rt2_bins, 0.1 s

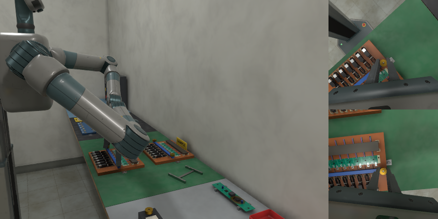R 399 -75 46, -1 0 -100, -21 -98 0, 23. L 388 170 47, -17 11 -98, 51 86 0, 23. Base. Camera 153 -1203 565, 38 90 -22, 92 -39 1

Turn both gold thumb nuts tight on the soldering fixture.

0 128 128 128 128 128 101 255 128 128 128 128 128 100 255 128 128 128
